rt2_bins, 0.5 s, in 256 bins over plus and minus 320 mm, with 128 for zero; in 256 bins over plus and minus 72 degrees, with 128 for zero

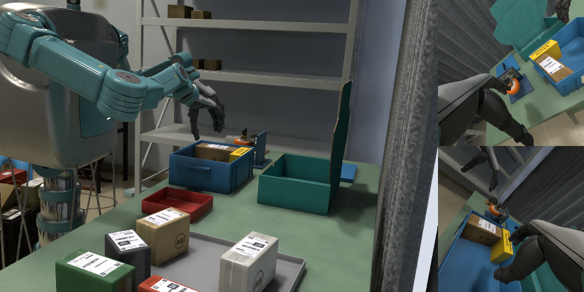R 440 116 968, 15 16 -98, 57 79 22, 68, tips 15 5 124, 21 88 125, 4 88 125. L 360 414 972, 0 0 -100, -100 0 0, 96, tips 15 12 123, 21 -106 124, 4 -106 125. Base. Camera 728 -1153 1229, -19 96 -23, 98 20 5

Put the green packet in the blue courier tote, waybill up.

0 127 70 128 125 131 70 74 128 128 128 128 128 128 128 128 128 128 128 128 128 128 128 0 128 128 128 128 128 128 128 128 128 128 128 128
